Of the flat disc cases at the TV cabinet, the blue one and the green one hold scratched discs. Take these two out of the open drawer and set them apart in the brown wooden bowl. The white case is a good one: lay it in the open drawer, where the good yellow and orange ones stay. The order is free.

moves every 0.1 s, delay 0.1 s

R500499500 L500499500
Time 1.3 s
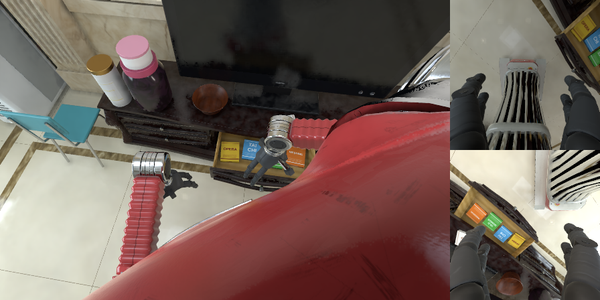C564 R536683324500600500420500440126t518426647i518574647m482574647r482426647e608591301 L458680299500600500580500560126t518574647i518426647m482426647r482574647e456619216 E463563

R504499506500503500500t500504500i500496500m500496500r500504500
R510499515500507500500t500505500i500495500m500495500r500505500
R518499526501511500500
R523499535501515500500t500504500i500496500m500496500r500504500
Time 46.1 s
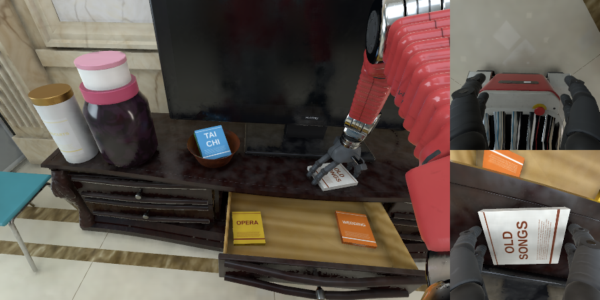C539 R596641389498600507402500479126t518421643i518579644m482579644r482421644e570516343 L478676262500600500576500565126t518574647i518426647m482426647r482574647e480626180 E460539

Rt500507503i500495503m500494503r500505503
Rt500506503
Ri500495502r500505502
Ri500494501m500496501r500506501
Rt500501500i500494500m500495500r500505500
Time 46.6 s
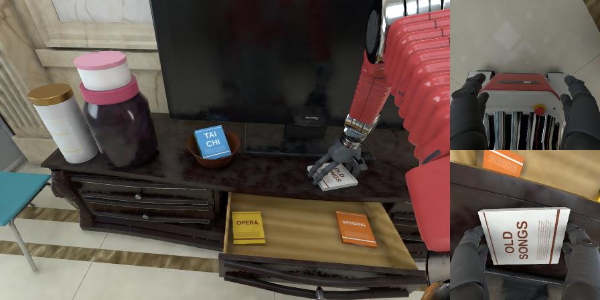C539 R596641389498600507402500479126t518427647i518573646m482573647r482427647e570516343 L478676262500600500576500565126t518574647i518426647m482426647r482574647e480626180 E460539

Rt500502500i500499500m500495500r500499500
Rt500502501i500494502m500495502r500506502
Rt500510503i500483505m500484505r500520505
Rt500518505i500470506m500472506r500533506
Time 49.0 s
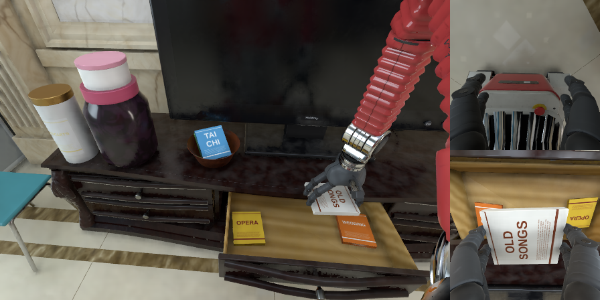C539 R578634352501600507400501507123t518430648i518568648m482569648r482431647e573494333 L478676262500600500576500565126t518574647i518426647m482426647r482574647e480626180 E460539

R488542486
R493549497
R495550501
R496548502
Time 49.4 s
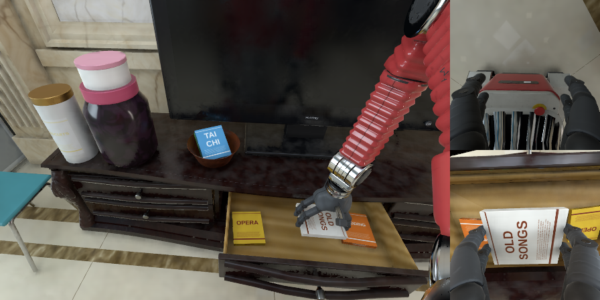C539 R574655348501600506400500509123t518430648i518568648m482569648r482431647e582515339 L478676262500600500576499565126t518574647i518426647m482426647r482574647e480626180 E460539

R497543502
R498534502
R498522502
R499510501
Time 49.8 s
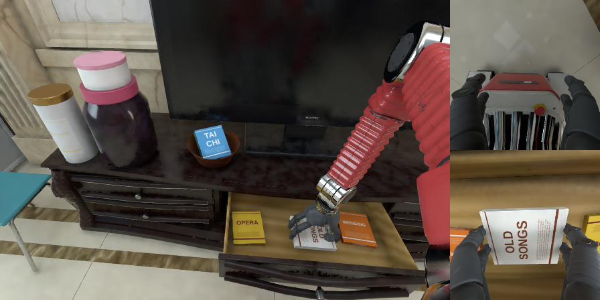C539 R572671349501600506400500509123t518430648i518568648m482569648r482431647e584530342 L478676262500600500576500565126t518574647i518426647m482426647r482574647e480626180 E460539

hold
hold
hold
R500503499
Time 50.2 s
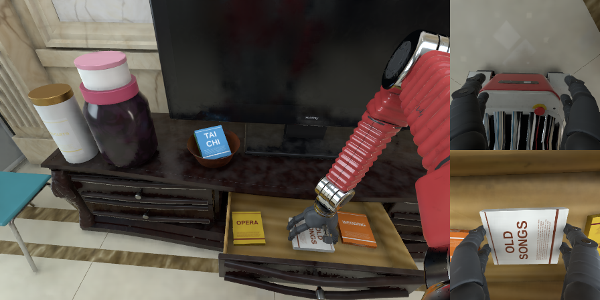C539 R572672349500600507400500509123t518430648i518568648m482569648r482431647e584531342 L478676262500600500576500565126t518574647i518426647m482426647r482574647e480626180 E460539

R500507499
R500509499
R500509500501500500500
R500509500
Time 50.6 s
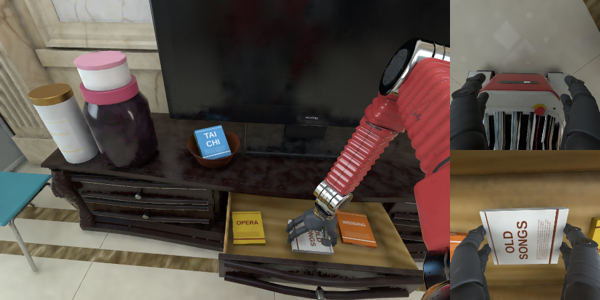C539 R572676349501600507400500508123t518430648i518568648m482569648r482431647e585536342 L478676262500600500576500565126t518574647i518426647m482426647r482574647e480626180 E460539

R500508500
R500508500
R500509499
R500509500
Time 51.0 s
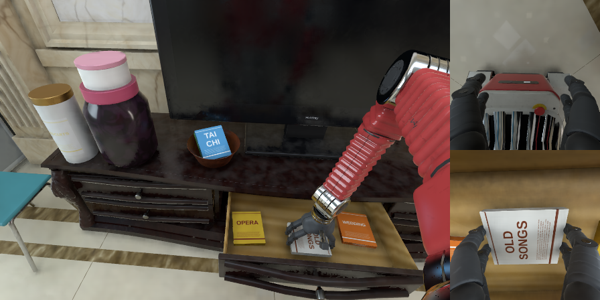C539 R572680349501600507400500509123t518430648i518568648m482569648r482431647e585540342 L478676262500600500576500565126t518574647i518426647m482426647r482574647e480626180 E460539

R500507500
R500503500
R500500500
hold
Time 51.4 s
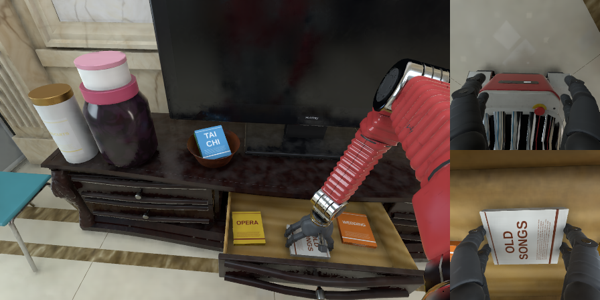C539 R572683349500600507400500508123t518430648i518568648m482569648r482431647e585543342 L478676262500600500576500565126t518574647i518426647m482426647r482574647e480626180 E460539

hold
Rt500513503i500478504m500478504r500525504
Rt500504501i500493502m500493502r500508502
Rt500499500i500501500m500501500r500499500
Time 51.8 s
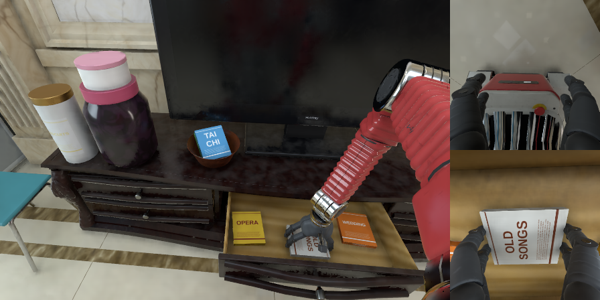C539 R572683349500600507400500508124t518429647i518569647m482569648r482430647e585543342 L478676262500600500576500565126t518574647i518426647m482426647r482574647e480626180 E460539

hold
Rt500500501i500500501m500500501r500500501
Rt500500501m500500501r500500501
Rt500498500i500501500m500501500r500499500
